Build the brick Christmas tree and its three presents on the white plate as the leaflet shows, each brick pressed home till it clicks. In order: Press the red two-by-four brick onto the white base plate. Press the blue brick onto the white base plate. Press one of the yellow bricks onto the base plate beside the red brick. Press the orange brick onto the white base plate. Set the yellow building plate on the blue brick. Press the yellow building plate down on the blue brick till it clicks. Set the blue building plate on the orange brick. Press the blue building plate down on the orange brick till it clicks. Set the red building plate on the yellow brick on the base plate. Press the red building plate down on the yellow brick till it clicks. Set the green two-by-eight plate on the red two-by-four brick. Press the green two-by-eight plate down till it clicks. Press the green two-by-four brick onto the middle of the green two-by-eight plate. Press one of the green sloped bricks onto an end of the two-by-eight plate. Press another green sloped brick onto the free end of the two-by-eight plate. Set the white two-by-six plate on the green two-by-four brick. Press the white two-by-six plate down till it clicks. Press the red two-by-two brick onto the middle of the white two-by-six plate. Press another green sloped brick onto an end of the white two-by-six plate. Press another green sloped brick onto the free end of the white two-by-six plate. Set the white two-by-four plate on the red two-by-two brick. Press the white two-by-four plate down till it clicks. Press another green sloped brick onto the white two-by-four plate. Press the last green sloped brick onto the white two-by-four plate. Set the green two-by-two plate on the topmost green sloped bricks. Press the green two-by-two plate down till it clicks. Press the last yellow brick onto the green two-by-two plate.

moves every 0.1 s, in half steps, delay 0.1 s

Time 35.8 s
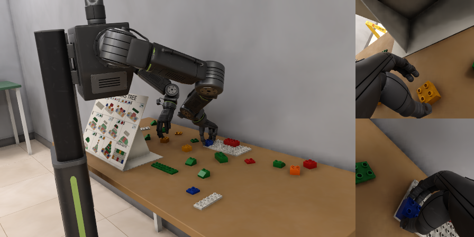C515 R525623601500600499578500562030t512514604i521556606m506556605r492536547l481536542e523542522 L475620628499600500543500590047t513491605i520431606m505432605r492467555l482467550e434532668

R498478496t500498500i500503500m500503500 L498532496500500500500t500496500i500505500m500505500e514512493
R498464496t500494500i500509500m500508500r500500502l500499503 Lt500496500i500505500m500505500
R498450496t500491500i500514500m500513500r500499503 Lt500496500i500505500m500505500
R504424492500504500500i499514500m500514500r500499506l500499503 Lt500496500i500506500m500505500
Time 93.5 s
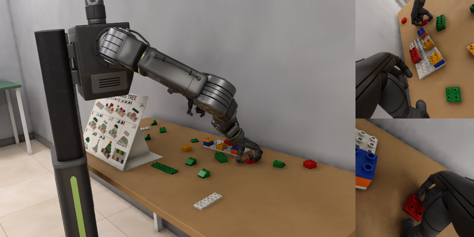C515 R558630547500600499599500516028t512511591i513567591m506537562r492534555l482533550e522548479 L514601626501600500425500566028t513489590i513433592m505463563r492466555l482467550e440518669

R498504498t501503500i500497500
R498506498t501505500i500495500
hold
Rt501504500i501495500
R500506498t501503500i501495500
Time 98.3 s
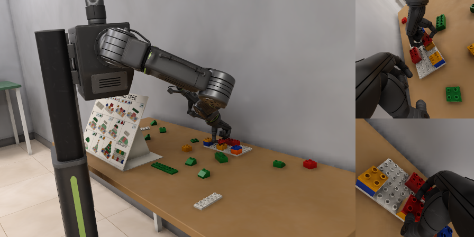C515 R536621585493600501577505564017t514518591i514558591m506538552r492536547l482535543e525547500 L514601626501600500425500566028t513489590i513433592m505463563r492466555l482467550e440518669

R508506498
R506506498
R502506498
R500506498
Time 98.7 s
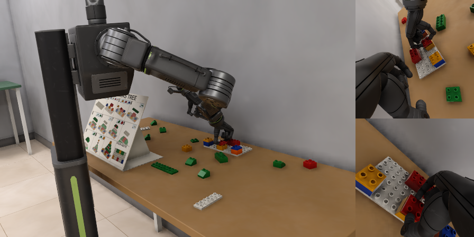C515 R537622585491600502577506564017t514518591i514558591m506538552r492536547l482535543e525547500 L514601626501600500425500566028t513489590i513433592m505463563r492466555l482467550e440518669

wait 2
R500502498t500509497i502490496
R500500498t500503499i501497499
R500498498t500499500i500501500
R498494498498500498500t500498500
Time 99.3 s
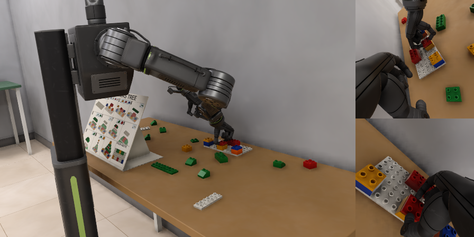C515 R538622585491600502577506564017t514518591i515558591m506538552r492536547l482535543e525547500 L514601626501600500425500566028t513489590i513433592m505463563r492466555l482467550e440518669

R500486498497502490500t499497500i499502500
R500476496497502480500t499497500i499503500
R500474496t499496500i499506500m500499502r500500501l500500501
R498476496t500498500m500499505r500499504l500499503
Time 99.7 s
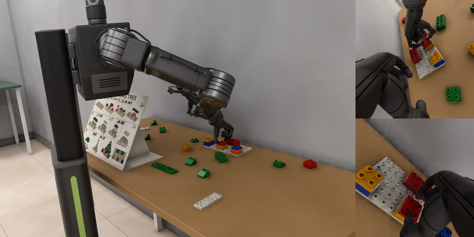C515 R538620585498600500577502563023t513515591i514562592m506538553r492536547l482535543e525547500 L514601626501600500425500566028t513489590i513433592m505463563r492466555l482467550e440518669

R498484498498500494500m500498506r500499503
Rm500499506r500499505l501499504
Rm500500505r500499504
Rr500499504l500499503
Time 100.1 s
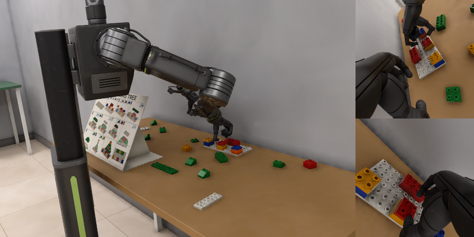C515 R538618585500600499577500563024t514513591i513565591m506536560r492534553l482533548e525546500 L514601626501600500425500566028t513489590i513433592m505463563r492466555l482467550e440518669

Rr500500502l500499502
Rm500500501
Rt500503499i500497500r500500501l500500501
R500500496502500500500t500505499i500495500
hold
R500502496i500495500
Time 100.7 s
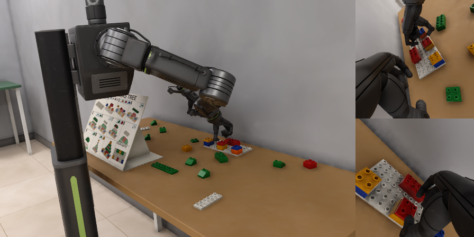C515 R538618585500600500577500563020t514517590i514561592m506536562r492534555l482533550e525546499 L514601626501600500425500566028t513489590i513433592m505463563r492466555l482467550e440518669

R498502498502500500500i500495500
R498502498t500501500i500495500
R498502498t501503500i501495500
Rt501504500i501495500
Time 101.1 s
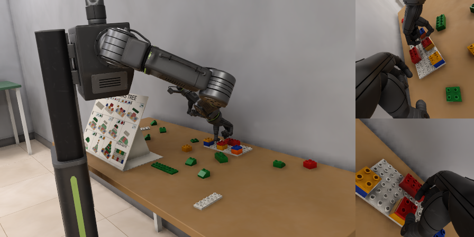C515 R538618585500600500577500563015t514519590i514556592m506536562r492534555l482533550e525547499 L514601626501600500425500566028t513489590i513433592m505463563r492466555l482467550e440518669

R500502498t501504500i501495500
R500502498t500504500i500495500
R498502498t500503500i500495500
R498502498t500503500i500495500
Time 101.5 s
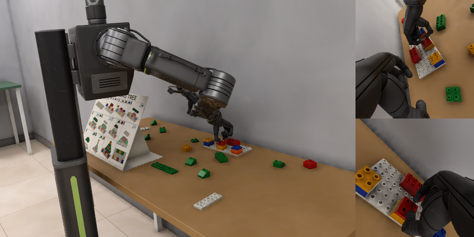C515 R538619585500600500577500563007t515524590i515550592m506536562r492534555l482533550e525547499 L514601626501600500425500566028t513489590i513433592m505463563r492466555l482467550e440518669

R498502498t500503500i501495500
R498506498t500504500i501495500
R498510498t500504500
R498514498t500504500e498504508
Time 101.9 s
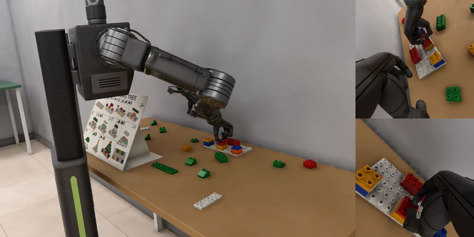C515 R538620584500600500577500563000t515528590i516544592m506536562r492534555l482533550e525547499 L514601626501600500425500566028t513489590i513433592m505463563r492466555l482467550e440518669

R500516498t500504500e497504510
R498520498t500504500e497506510
R500522498t500504500
Rt499504500
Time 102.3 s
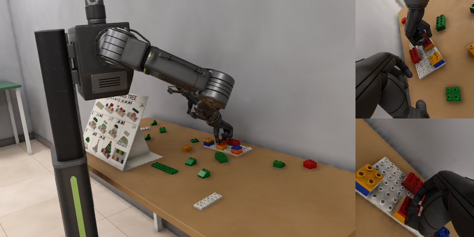C515 R538621585500600501577499563000t515532590i517542590m506536562r492534555l482533550e525547500 L514601626501600500425500566028t513489590i513433592m505463563r492466555l482467550e440518669

R498516496
R498508498t500503501
R498502496t500503501
R498492498t500503501
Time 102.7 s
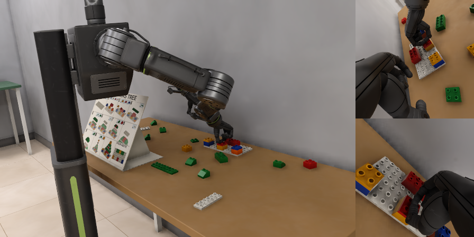C515 R538621585500600501577499563000t515533590i517542590m506536562r492534555l482533550e525547500 L514601626501600500425500566028t513489590i513433592m505463563r492466555l482467550e440519669

R498484498t500501499i500499500
R498474498t501506496i501494497m500500499r500500498l501500499
R498468496t502511493i502489493m500500497l501500498
R498472496t502512493i502488492r500500497
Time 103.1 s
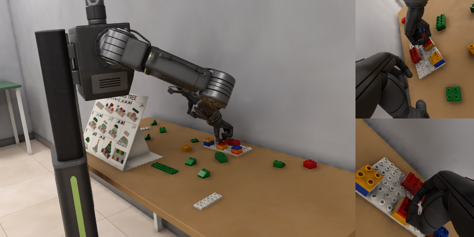C515 R538619585500600501577500563000t515534590i517542591m506537562r492534555l482533549e526546499 L515601627500600500425500566028t513489590i513433592m505463563r492466555l482467550e440519669

Rm500500497l501500498
Rm500500497r500500498l501500498
Rt502512493r500500498
Rm500500497r500500498l500500498
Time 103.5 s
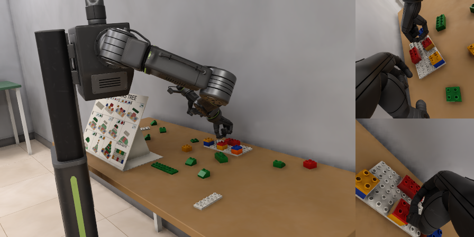C515 R538616584500600501577500563000t514534590i516542591m506537558r492534552l483533547e526545499 L514601626501600500425500566028t513489590i513433592m505463563r492466555l482467550e440518669

Rt501508496i501493496r500500498l500500498
R498494498t501504498i501497498
R496468498500492500500t500497500i500504500m500500501r499500500l500500501
R494436494500482500500t499486501i498517501m500500504r500500503e519454483
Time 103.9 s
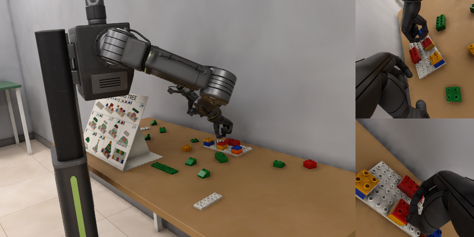C515 R538615584500600500577500564000t514534590i517543591m506537555r492533550l483533545e526545498 L514601626501600500425500566028t513489590i513433592m505463563r492466555l482467550e440518669

R489406487500464500500t498479500i496525500m500499506l500500503
R479392481500448500500t499480500i497522500m499500505r500500503l500500503
R464394468500434500500i498512499m499500504l500500503
R448404457498426500500m500501502r500500502
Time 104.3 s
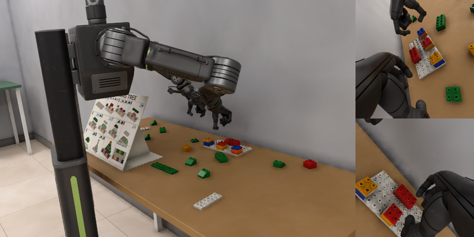C515 R536600582500600501560499580027t513513591i514567592m505536562r492533554l482533549e530533492 L514601626500600500425500566028t513489590i513433592m505463563r492466555l482467550e440518669

R435424448498422500500
R427440444498418502500e505416440
R425458444500418502500i500499500e501424452
R425470444500418502500e500424464
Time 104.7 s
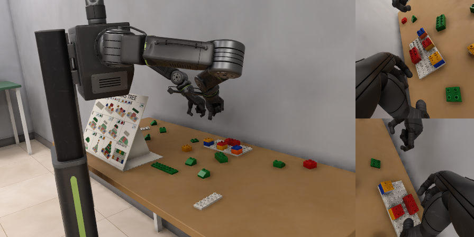C515 R526590575501600500522500598029t513511591i513568591m505537563r492533555l482533550e531521482 L514601626500600500425500566028t513489590i513433592m505463563r492466555l482467550e440518669

R425478446500418502500e499430476
R427482448500418502500
R429484452500420502500
R428486454500420502500
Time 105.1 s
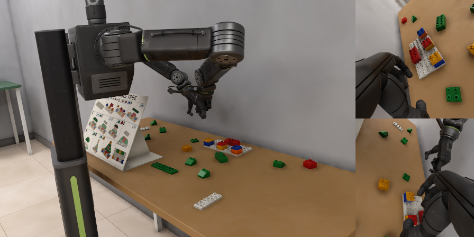C515 R514587567500600500478500598028t513511591i513567591m505537563r492533555l482533550e531511478 L514601626500600500425500566028t513489590i513433592m505463563r492466555l482467550e440518669

R430490458498420502500
R428490458498418502500
R428492460498416502500
R428494460500416502500
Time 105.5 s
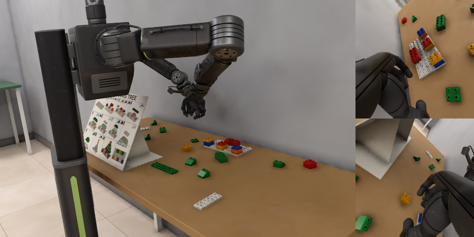C515 R504585561500600500440501580028t513511591i513567591m505537563r492533555l482533550e531510478 L514601626500600500425500566028t513489590i513433592m505463563r492466555l482467550e440518669

R430496460500416502500
R430500462500418502500e506518528
R430506462500418502500e508516540
R432514464498418502500
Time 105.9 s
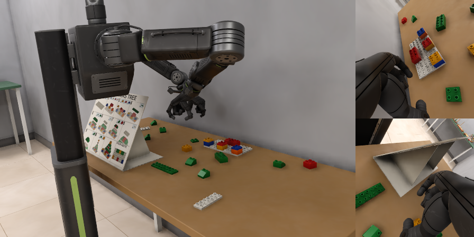C515 R493585555500600500411500547028t513511591i513567591m505537563r492533555l482533550e531513480 L514601626500600500425500566028t513489590i513433592m505463563r492466555l482467550e440518669

R434526466498418502500
R440536469498418500500
R445548473500418500500e506536576
R453558477500418500500e503538582
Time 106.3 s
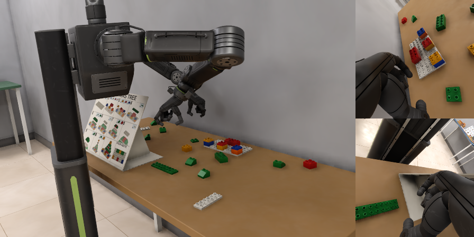C515 R484590550500600500400500504028t513511591i513567591m505537563r492533555l482533550e533517490 L514601626500600500425500566028t513489590i513433592m505463563r492466555l482467550e440518669

R461568482500418500500e499542588
R469576484498418500500e493548594
R477584489498420500500e487552593
R482590491498426500500e481554589
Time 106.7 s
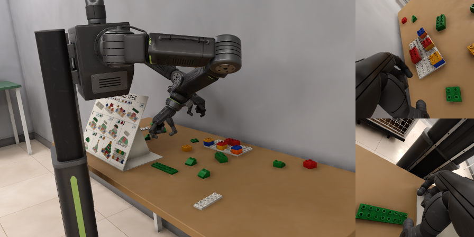C515 R478601548500600499408500461028t513511591i513567591m505537563r492533555l482533550e532524504 L514601626501600500425500566028t513489590i513433592m505463563r492466555l482467550e440518669

R488596495500438500500e478556575
R492594496500452500500
R494570496502470498500
hold
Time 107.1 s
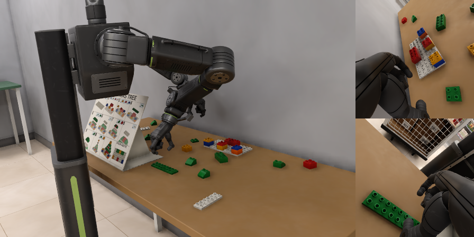C515 R477616547499600499423499436028t513511591i513567591m505537563r492533555l482533550e529533514 L514601627501600500425500566028t513489590i513433592m505463563r492466555l482467550e440518669

R498516498
hold
R498502498500500500500
hold
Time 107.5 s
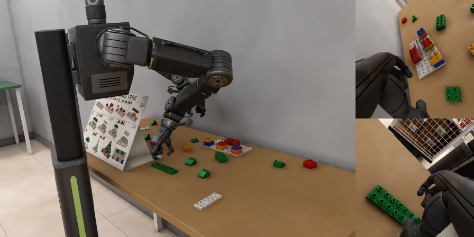C515 R477618547500600500425500434028t513511591i513567591m505537563r492533555l482533550e528534515 L514601626501600500425500566028t513489590i513433592m505463563r492466555l482467550e440518669

hold
R500520498500502500500
R500538498500504500500
R500550498e486542493
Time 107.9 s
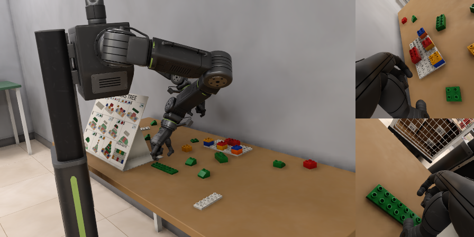C515 R477620547500600499424499435028t513511591i513567591m505537563r492533555l482533550e528536515 L514601626501600500425500566028t513489590i513433592m505463563r492466555l482467550e440518669

R500550498e485548487
R500542498502502500500e485544487
R498534498
R500526498
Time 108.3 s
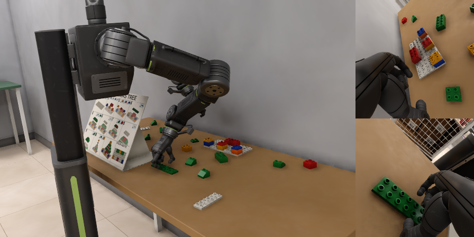C515 R477627547499600499423499436028t513511591i513567591m505537563r492533555l482533550e525543513 L514601626501600500425500566028t513489590i513433592m505463563r492466555l482467550e440518669

R498520498
hold
hold
hold
R500506498i499500501
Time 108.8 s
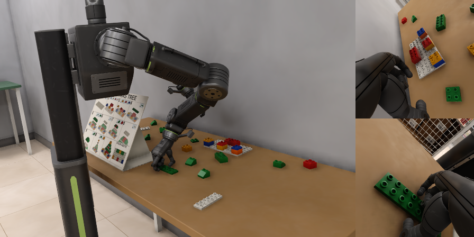C515 R477629547500600500423500436028t513511590i513567591m505537563r492533555l482533550e525544513 L514601626501600500425500566028t513489590i513433592m505463563r492466555l482467550e440518669

hold
Rt499501500
Rt500503500i500498501
Rt500505500i500495501
hold
Rt501504500
Ri501496501
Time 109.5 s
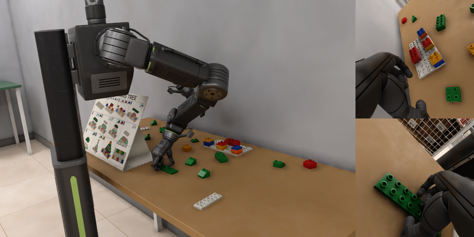C515 R477629547499600500423499436022t513516590i514564591m505537563r492533555l482533550e525544513 L514601626501600500425500566028t513489590i513433592m505463563r492466555l482467550e440518669

Rt501502500i501496501
Rt500497500i501496501
Ri500496501
Ri500496501
Ri500496501
